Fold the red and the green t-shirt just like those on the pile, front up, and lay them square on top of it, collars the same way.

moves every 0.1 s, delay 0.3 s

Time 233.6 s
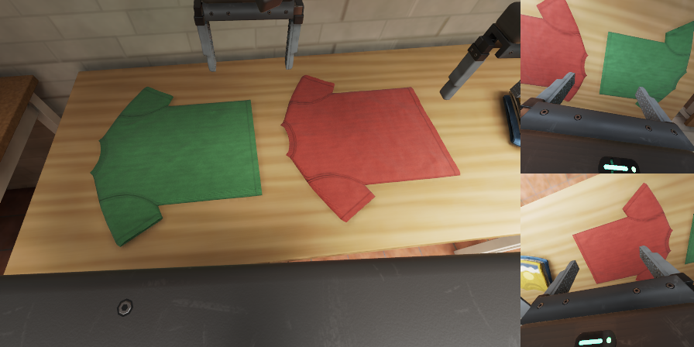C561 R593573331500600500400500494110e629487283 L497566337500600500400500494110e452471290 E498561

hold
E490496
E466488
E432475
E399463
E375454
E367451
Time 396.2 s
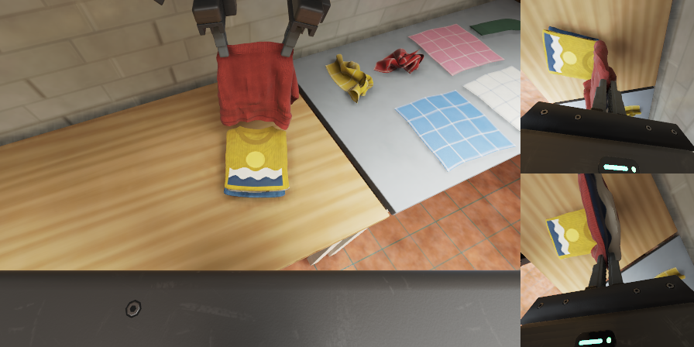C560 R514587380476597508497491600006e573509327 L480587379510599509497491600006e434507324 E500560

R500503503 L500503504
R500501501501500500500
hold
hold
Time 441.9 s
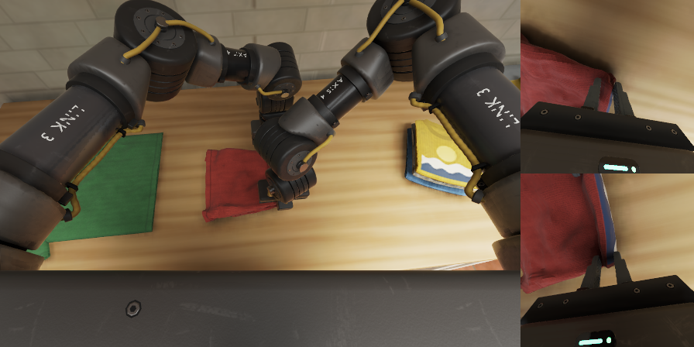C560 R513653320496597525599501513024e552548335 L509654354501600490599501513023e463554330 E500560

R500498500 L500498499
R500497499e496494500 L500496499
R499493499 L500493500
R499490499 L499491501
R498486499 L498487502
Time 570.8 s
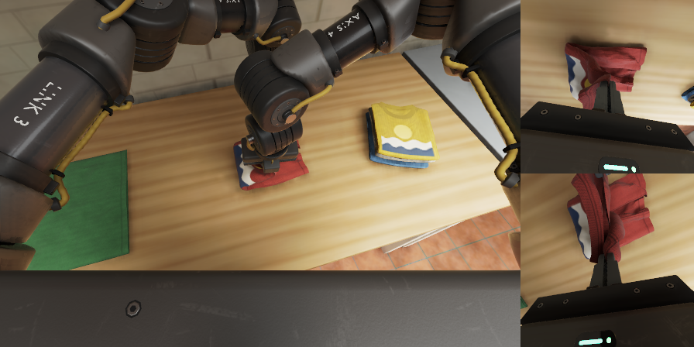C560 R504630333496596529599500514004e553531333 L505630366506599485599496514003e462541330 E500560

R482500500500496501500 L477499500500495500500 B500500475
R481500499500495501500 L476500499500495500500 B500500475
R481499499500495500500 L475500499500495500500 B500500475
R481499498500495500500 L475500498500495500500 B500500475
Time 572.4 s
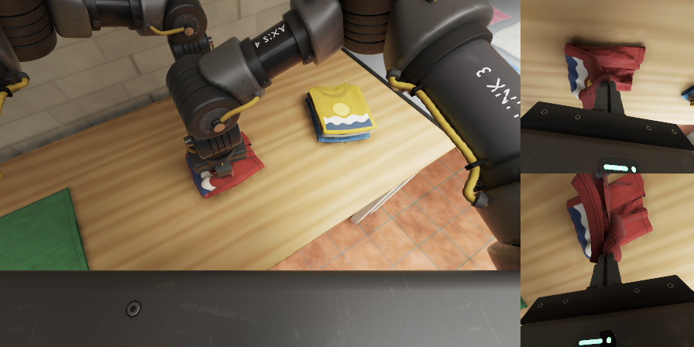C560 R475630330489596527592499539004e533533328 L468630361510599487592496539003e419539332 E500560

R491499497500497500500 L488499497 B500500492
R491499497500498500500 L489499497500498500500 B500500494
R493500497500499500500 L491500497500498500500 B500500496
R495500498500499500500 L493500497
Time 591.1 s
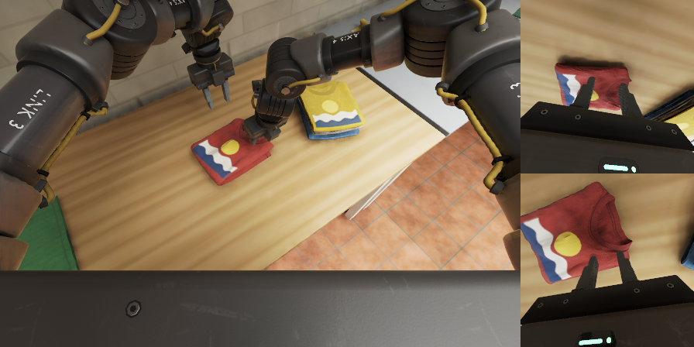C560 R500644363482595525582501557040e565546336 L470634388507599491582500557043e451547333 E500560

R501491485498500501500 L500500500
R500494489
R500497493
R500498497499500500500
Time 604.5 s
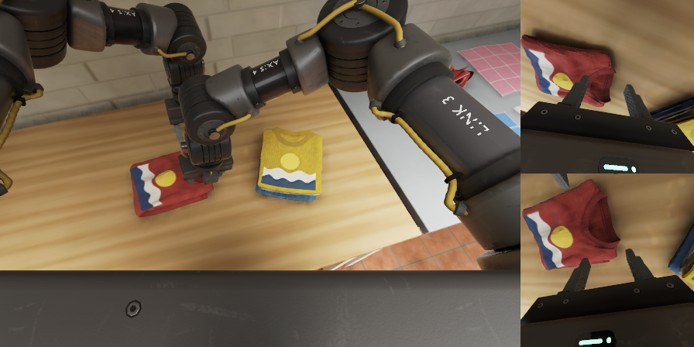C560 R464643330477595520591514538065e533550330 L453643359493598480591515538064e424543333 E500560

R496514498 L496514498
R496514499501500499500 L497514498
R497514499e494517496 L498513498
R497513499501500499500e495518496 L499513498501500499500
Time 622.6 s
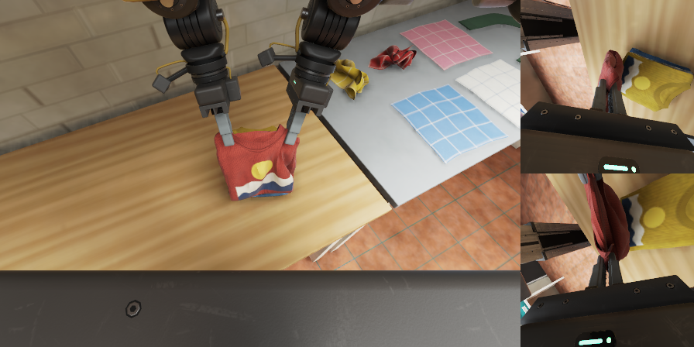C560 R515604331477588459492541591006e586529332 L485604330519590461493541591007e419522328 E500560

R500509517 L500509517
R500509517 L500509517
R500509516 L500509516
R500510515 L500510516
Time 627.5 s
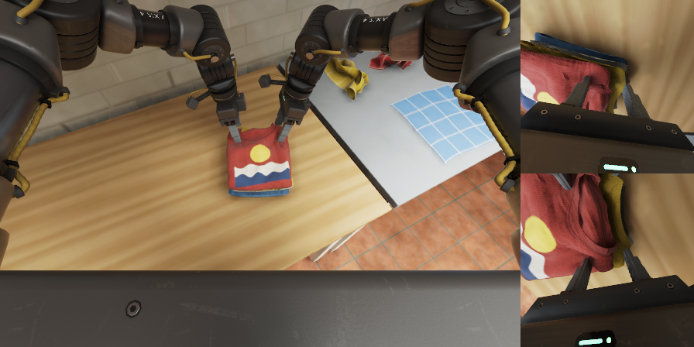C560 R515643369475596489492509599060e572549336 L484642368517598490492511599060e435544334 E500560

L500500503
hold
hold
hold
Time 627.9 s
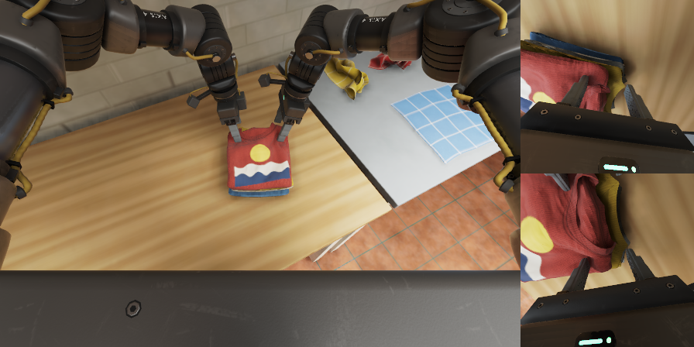C560 R514643370475596490492509599067e571549336 L484643369516598492492510599066e435544334 E500560

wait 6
R500500501
L500500501
R500500503 L500500503
R500499505 L499500505
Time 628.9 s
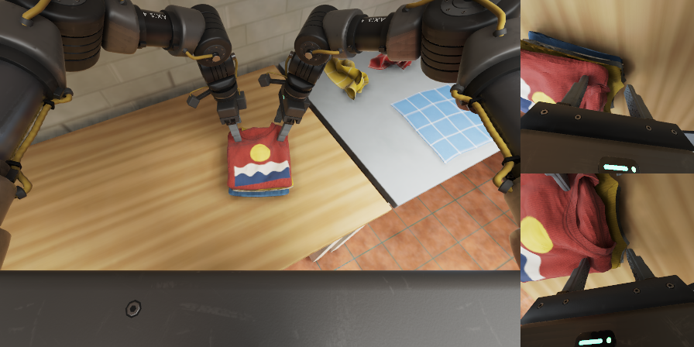C560 R514643371475596490492508599067e571549336 L484643369516598492492510599066e435544334 E500560

R499499507 L499499506
R499498507501500500497 L500498507
R499498507 L500498508
R500497508 L500498508500500500497
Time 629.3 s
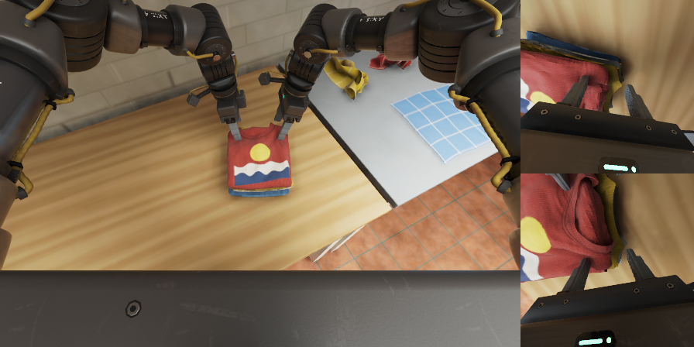C560 R514643372475596490492508599067e569549336 L484643371516598492492510599066e436544334 E500560

R500497509 L500497508
R499496509500500500497 L499496509501500500495
R498495509 L499494509
R499493508 L499493508500500500500
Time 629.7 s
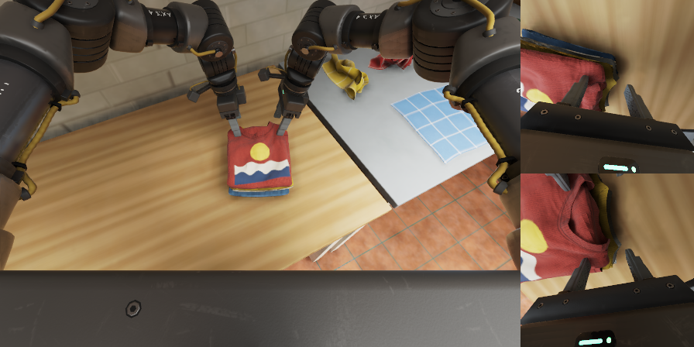C560 R514642375475596490492508599064e567549336 L484642374517598491492510599063e439545334 E500560

R500492506 L500492506
R503490503500500500495 L499491503500500500495
R504489501 L498489501
R505486500 L496486499500500500497
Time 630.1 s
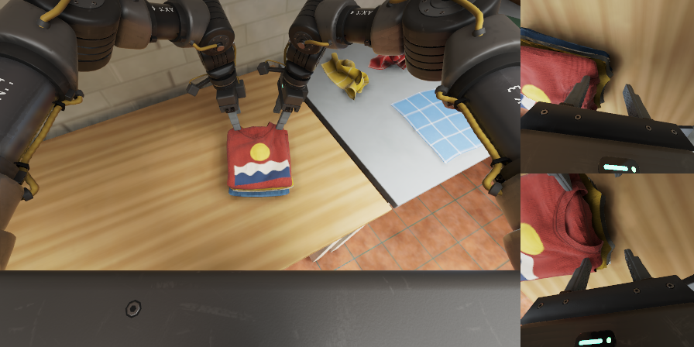C560 R513639379475596490492508599061e564548336 L483639377517598492492510599061e441544334 E500560

R505484499 L495484498
R505483498500500500495 L495483498
R506483498 L494483497
R507483497 L493483496500500500495
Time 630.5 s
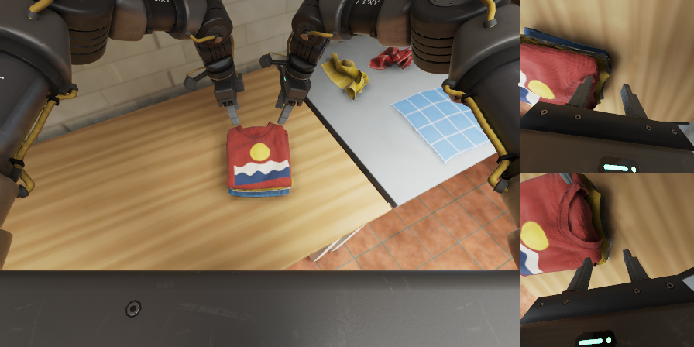C560 R515634379475596490492508599056e566544336 L482634377517598492492509599053e439540333 E500560

R507483496 L492483495
R508483495500500500495 L492483494
R510484492 L491484492
R511484490 L491484489500500500496
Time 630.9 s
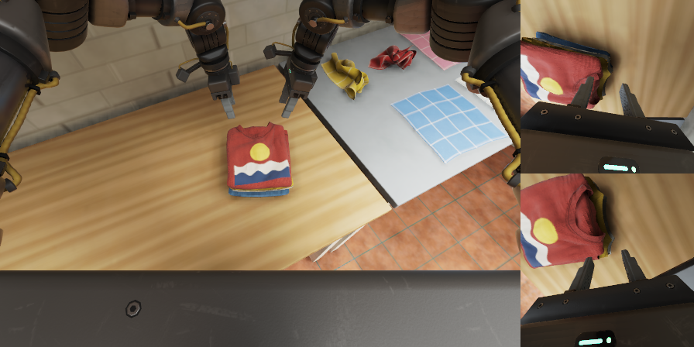C560 R518627378475596490492508599051e570539336 L479627376517598492492509599048e434535333 E500560

R512484487 L489483486e481482495
R513484486499500500497 L489484484
R512485486 L490486484
R510488488 L491488486
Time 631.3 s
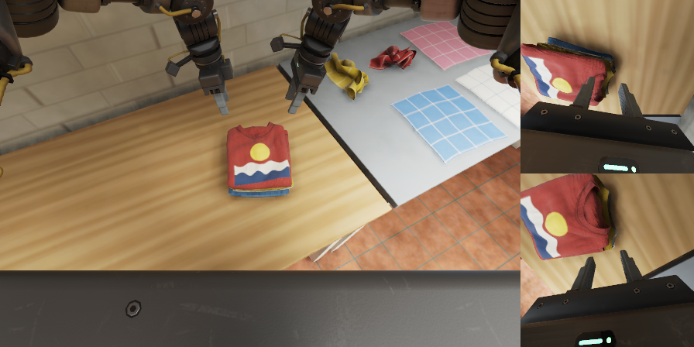C560 R522621374475596491492508599046e578534334 L476621372517598492492509599044e427529331 E500560

R507492491 L494492490
R505495494 L496495494
hold
hold
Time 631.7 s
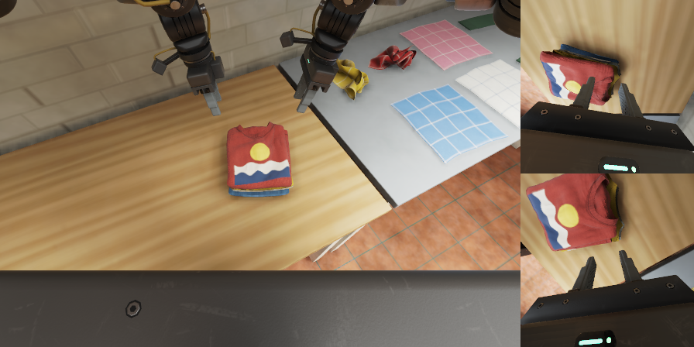C560 R526616370475596490492508599043e585530333 L472616366517598493492509599044e420524329 E500560

hold
R500500500500501500500 L500500500500501501500
R501500499500502500500 L500499499500502501500
R502499498500504499500 L500499499500504500500
R502499498500506499500 L499499498500506500500
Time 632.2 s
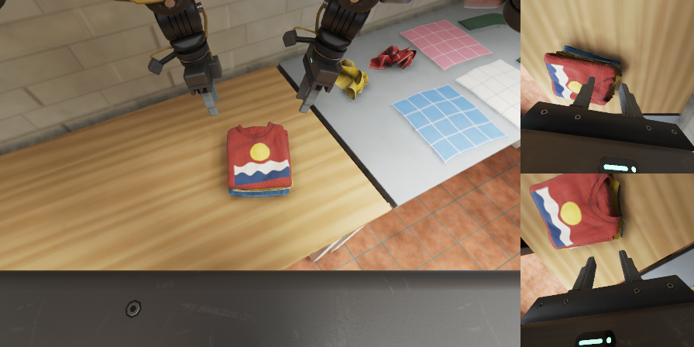C560 R527615369475596490492508599043e586529332 L472615366517598492492509599044e420523329 E500560

R502498497499509498500 L498498497501509500500
R503498496499512498500 L498497496502512500500
R504497496499514498500 L498497496502514500500
R505496495499516498497 L498497496502516501500
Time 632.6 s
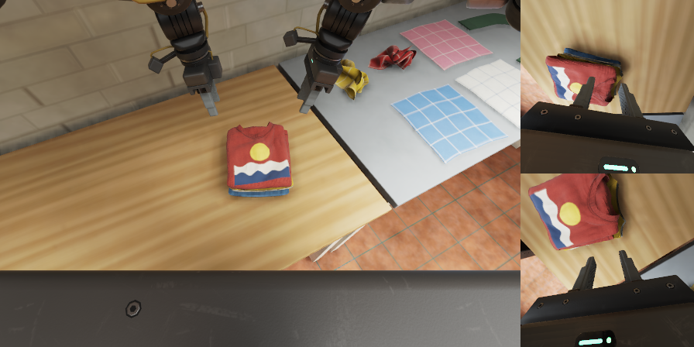C560 R527615368475596491499509600043e588529332 L471615365515598491499509600044e420522329 E500560

R505496494498518497500 L498496495502518501500
R505496494498519497500 L498496495502520501497
R505496494498519496500 L497496495502520501500
R505496494498519496500 L497496495502520501500e505487496
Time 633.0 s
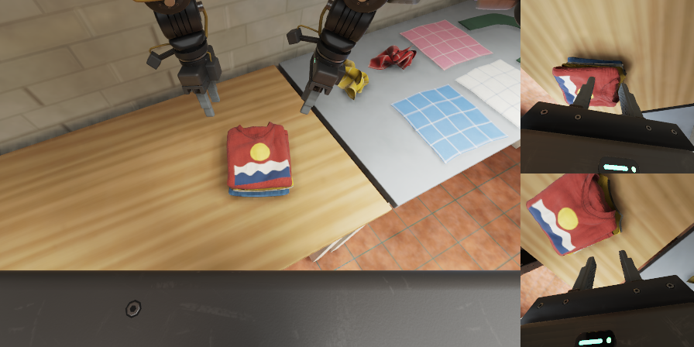C560 R529614367477597495519510598040e591529331 L471614364513599491519506598044e421520328 E500560

R506496493498520497500 L497496495502520500500
R506496493499520497500 L498495495503520500500
R506496493499520497500 L498495495503520501500e499496498
R505496493498519496500 L497496495502520501500e499498499
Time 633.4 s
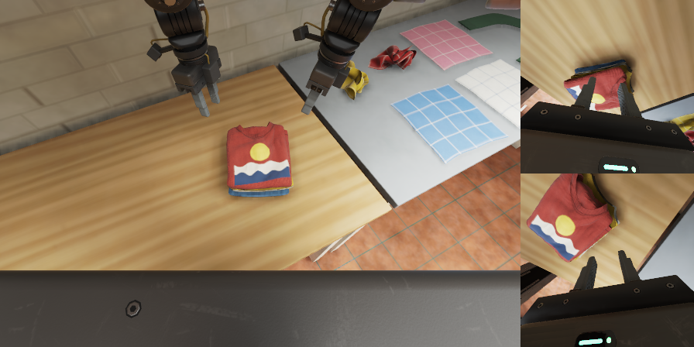C560 R531612364481598498545511589040e594529331 L470612362510599491545504589041e423515327 E500560

R505496494498519497500e502494498 L497497496502519501500
R505496494498519497497e499490498 L497496496502520500500
R506496493498520497500e499490498 L498496495502520500500
R507496492498520496500e498489498 L498495495502520501500e499494497
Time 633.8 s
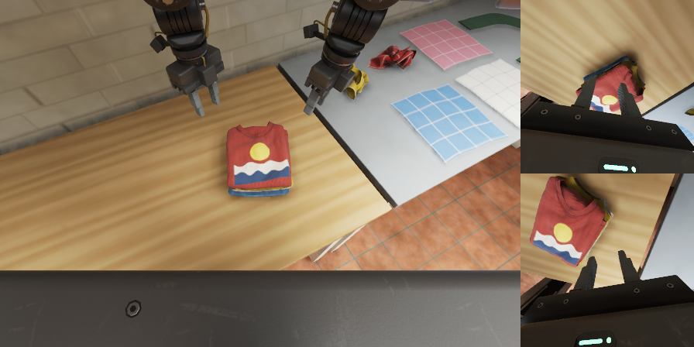C560 R534611362485599501568510573040e595528330 L469611360506599492568501573041e423513326 E500560

R506496493498520496500e498490498 L497496495503519501500
R505496493498519497500e498491498 L497496496503520501500
R505496493498519497500e498491498 L497496495502520500500
R506496493499519497500e497490498 L498496495502520501500e495500499
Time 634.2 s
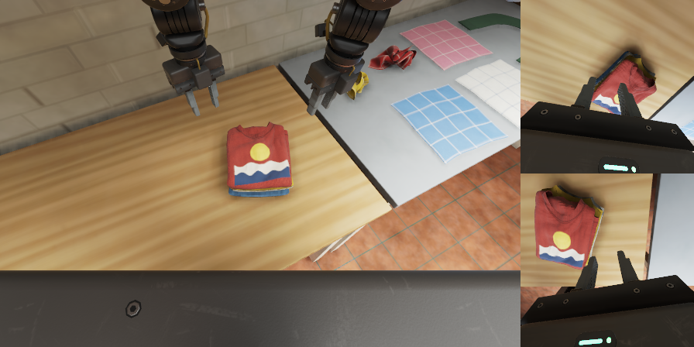C560 R536609359490599502586508551037e594524329 L468609358503600494586500552041e423511325 E500560

R506496493499519497500e497491498 L498496495502518501500
R505496494498518497500e496490498 L498496496502517501500
R504497494498515497500e494489498 L498497497502515500500
R504497495499513497500e496490498 L499497497502513500500
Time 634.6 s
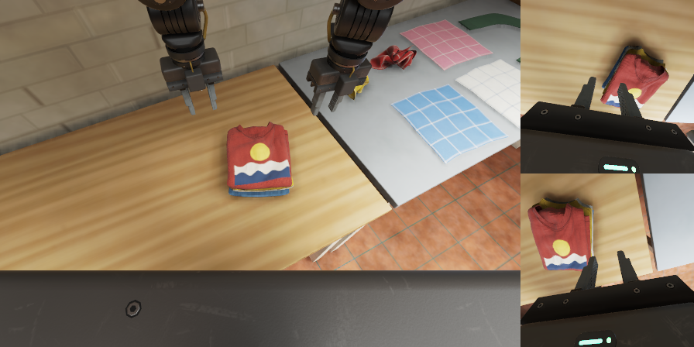C560 R538608356495600502596505526037e594520328 L467607356501600497597500526041e421509324 E500560

R503498496499510498500e498493498 L498498498501511500500
R503498497499508499500e500498499 L499498498501509501500
R502499498499505499500 L499499498500506500500
R501499499500503499500 L500499499500503500500
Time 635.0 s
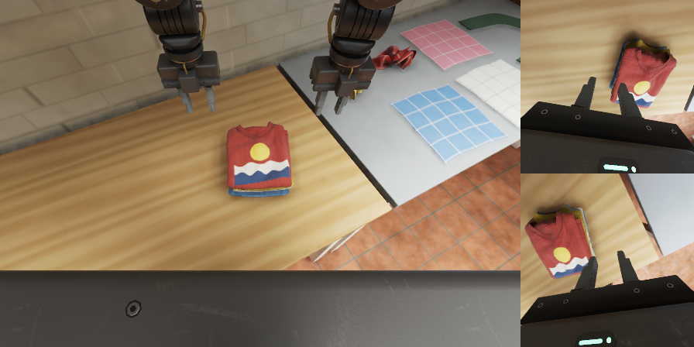C560 R540606354499600501600501505037e593517327 L466606355501600499600500506041e421507323 E500560

R500500499500502500500 L500500500500501500500
L500500500
R500500499500500500500
hold
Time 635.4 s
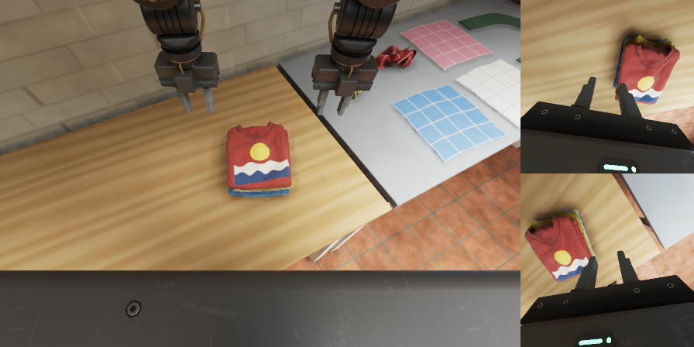C560 R541606354500600500600500499037e592516327 L466606354500600500600500499041e421506322 E500560

R500500500
B500500498
B500500492
B500500483
B500500473
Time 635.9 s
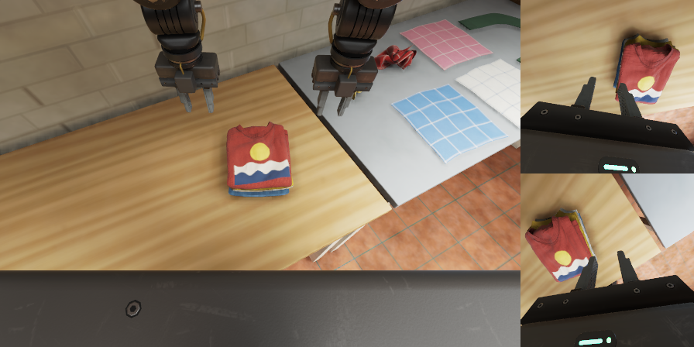C560 R541606353500600500600500498037e593516327 L466606354500600500600500498041e421506322 E500560

R502500500 L502499500 B500500464
R503500499 B500500455
L502500500 B500500448
B500500440
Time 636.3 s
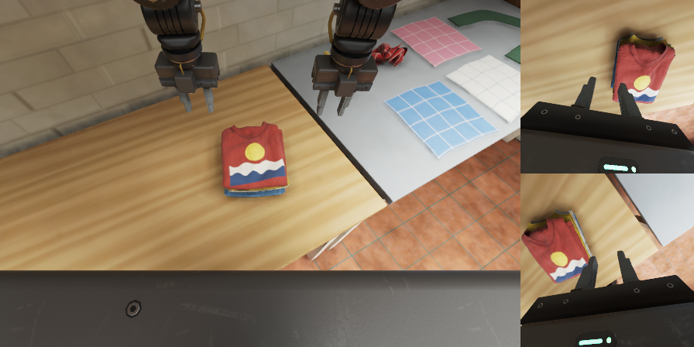C560 R541606353500600500600500498037e594516326 L466606354500600500600500499041e423506324 E500560

B500500435
B500500429
L501499499 B500500424
B500500420
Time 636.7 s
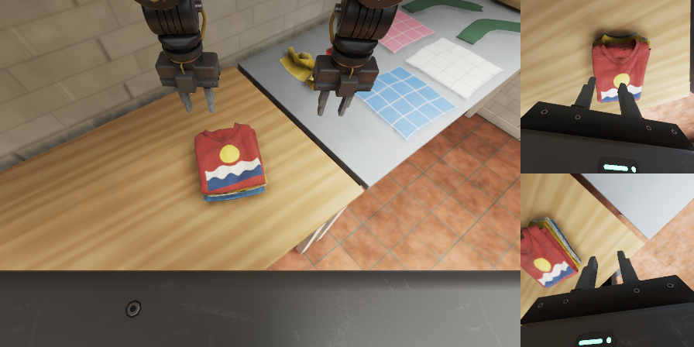C560 R541606353500600500600500498037e596516325 L466606355500600500600500499041e424506324 E500560

B500500416
R501499499 L501500500500501500500 B500500415
B500500415
B500500415
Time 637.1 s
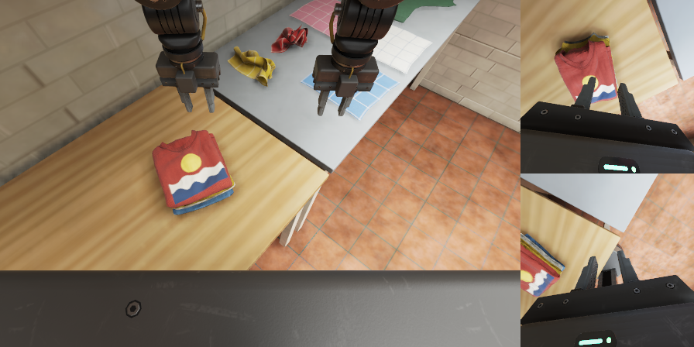C560 R541606353500600500600500498037e596516324 L466606354500600500600500499041e425506325 E500560

R500500500 B500500415
B500500417
B500500421
B500500426
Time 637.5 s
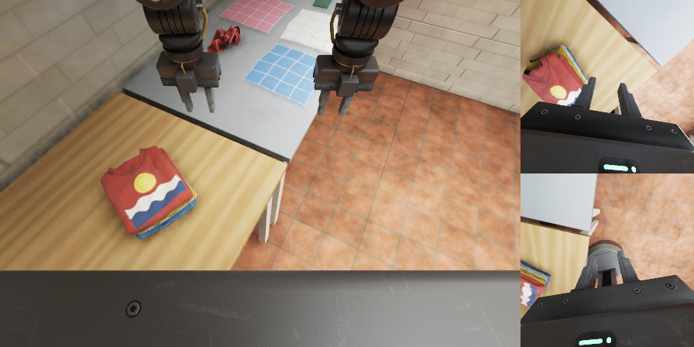C560 R541606353500600500600500498037e596516324 L466606355500600500600500498041e425506325 E500560

L499499499 B500500431
B500500438
R498499499 B500500444
L499500500 B500500452
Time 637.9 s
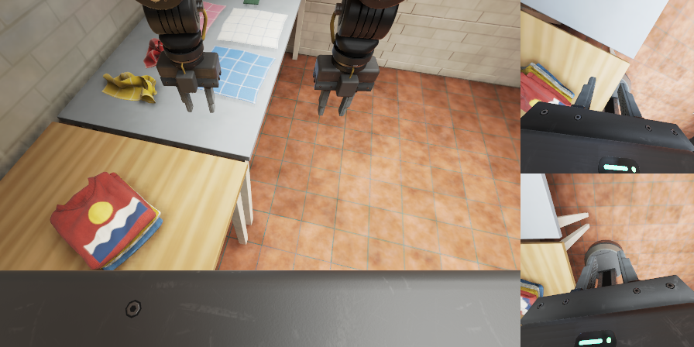C560 R541606353500600500600500498037e595516325 L466606355500600500600500498041e424506324 E500560

B500500459
R499500500 B500500468
L499500499 B500500478
R498500500 L498500499 B500500488
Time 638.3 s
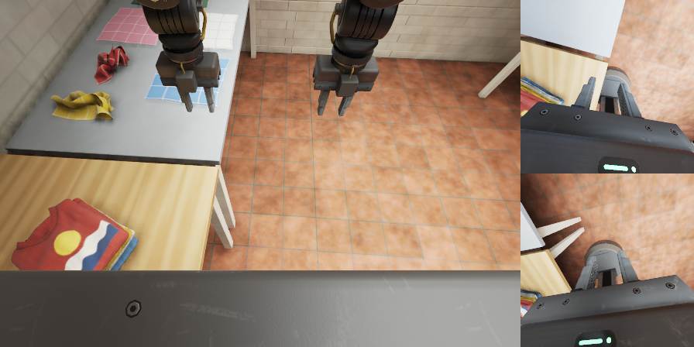C560 R541606353500600500600500498037e594516326 L466606355500600500600500498041e423506323 E500560

L497500499500499500500 B499500496
L498500500 B496500500
B491500500
R500499499 B485500500
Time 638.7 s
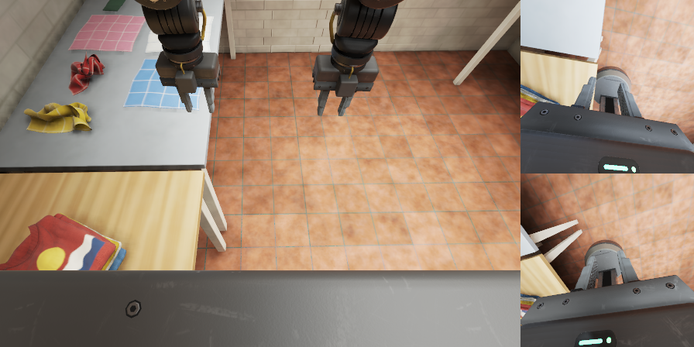C560 R541606353500600500600500498037e592516327 L466606354500600500600500498041e421506322 E500560

B479500500
B473500500
B468500500
B463500500
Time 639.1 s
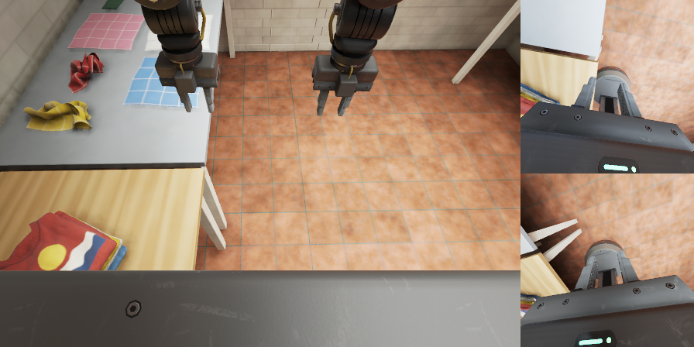C560 R541606353500600500600500498037e593516325 L466606354500600499600500499041e421506320 E500560

B459500500
B454500500
B449500500
B445500500
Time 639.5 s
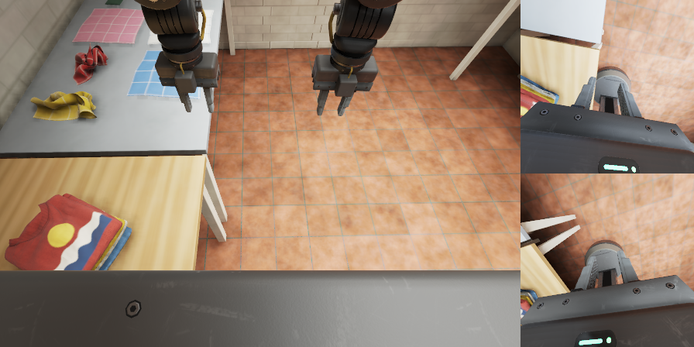C560 R541606353500600500600500498037e593516324 L466606354500600499600500499041e421506320 E500560

B440500500
B437500500
B434500500
B431500500
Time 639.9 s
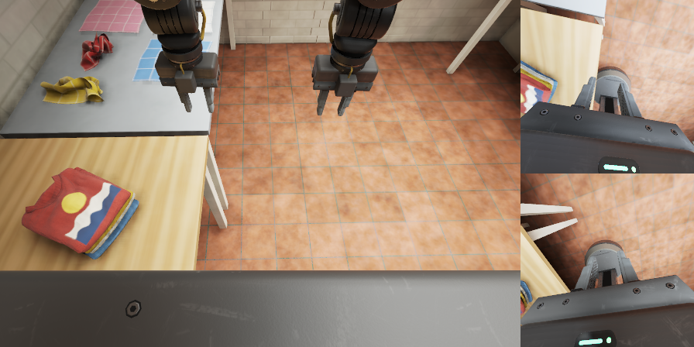C560 R541606353500600500600500498037e593516324 L466606354500600499600500499041e421506319 E500560

B428500500
B427500500
B425500500
B423500500
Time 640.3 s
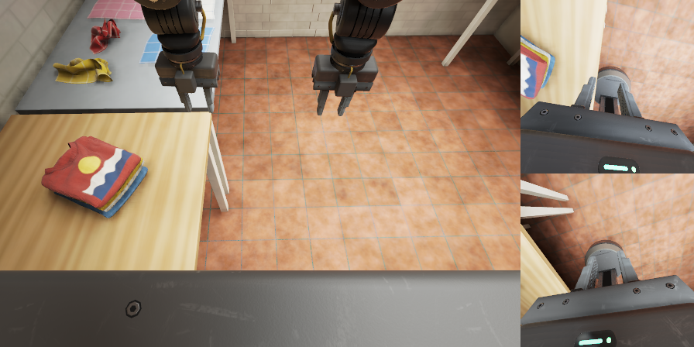C560 R541606353500600500600500498037e593516323 L466606354500600499600500499041e421506318 E500560

B421500500
B422500500
B422500500
B423500500
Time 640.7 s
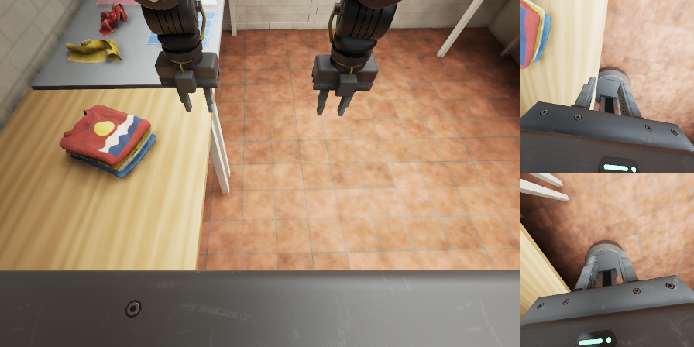C560 R541606353500600500600500498037e593516323 L466606354500600499600500499041e421506318 E500560

B424500500
B425500500
B426500500
B428500500
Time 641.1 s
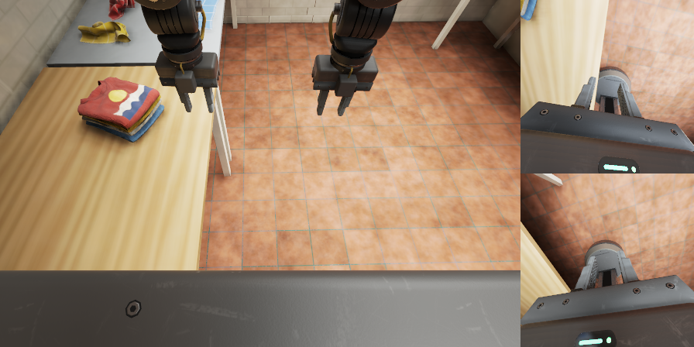C560 R541606353500600500600500498037e593516323 L466606355500600500600500499041e421506319 E500560

B430500500
B433500500
B436500499
B441500499
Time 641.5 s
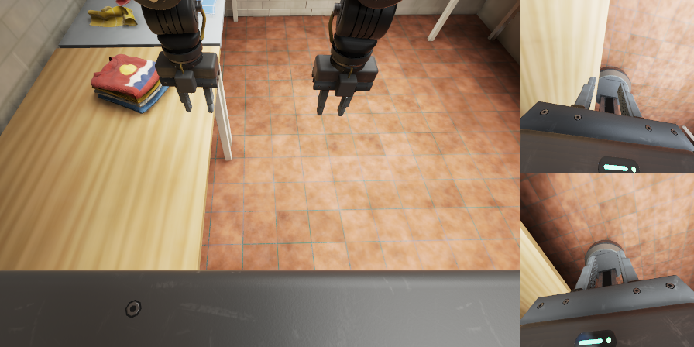C560 R541606354500600500600500498037e593516324 L466606355500600500600500499041e421506319 E500560

B444500500
B447500500
B453500500
B459500500
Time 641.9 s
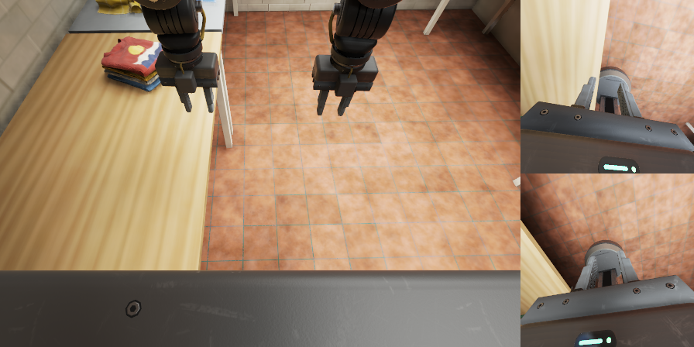C560 R541606353500600500600500498037e593516324 L466606355500600500600500499041e421506320 E500560

B463500500
B468500500
B472500500
B478500500
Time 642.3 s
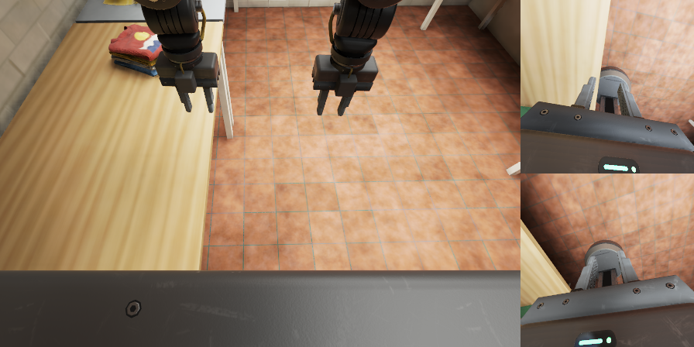C560 R541606354500600500600500498037e593516326 L466606355500600500600500499041e421506321 E500560

B484500500
B490500500
hold
hold
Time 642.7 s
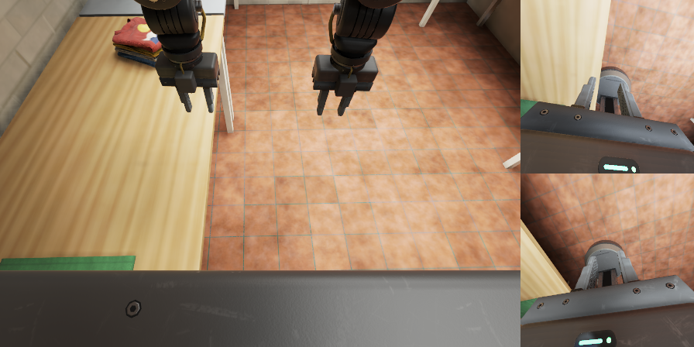C560 R541606354500600500600500498037e593516327 L466606355500600500600500499041e421506322 E500560

hold
hold
hold
hold
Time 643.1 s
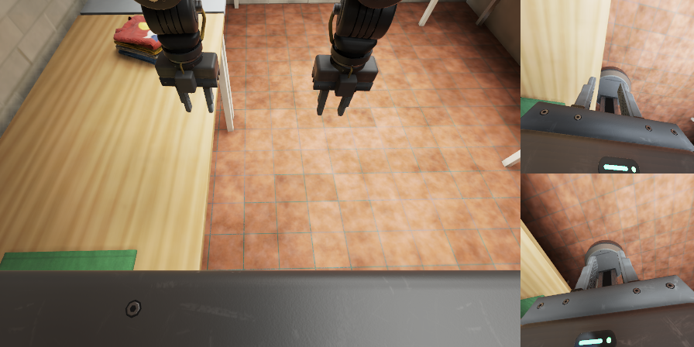C560 R541606353500600500600500498037e593516327 L466606354500600500600500499041e421506322 E500560

B500500507
B500500521
L499500500 B500500538
R497500500 L497500500 B500500552
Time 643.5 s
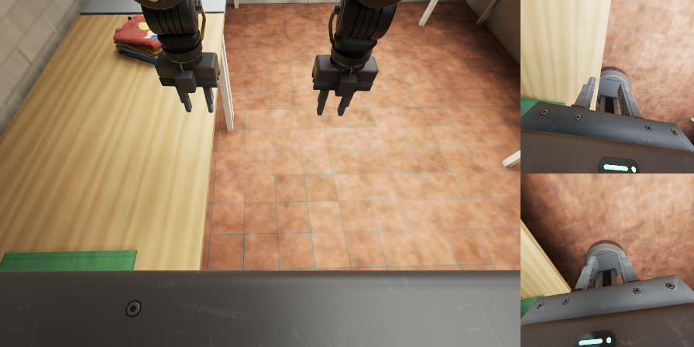C560 R541606353500600500600500498037e592516328 L466606355500600500600500499041e421506322 E500560

R496499500 L496500499 B500500562
R497499500 L497500499 B500500571
B500500574
B500500575
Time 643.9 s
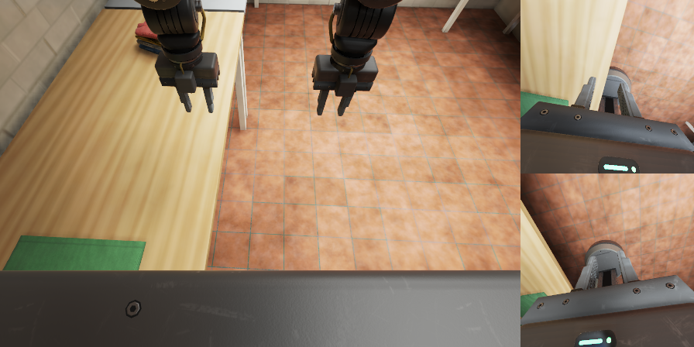C560 R541606353500600500600500498037e589516329 L466606354500600500600500499041e418506320 E500560

B500500570
B500500562
B500500550
B500500536
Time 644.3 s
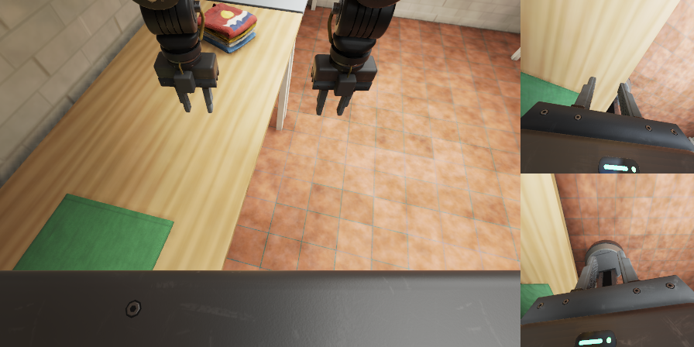C560 R541606354500600500600500498037e590516329 L465606354500600500600500499041e418506320 E500560

R502500499 B500500520
R503500499 L503499500
B500500501
R502500500 L503500500 B500500502
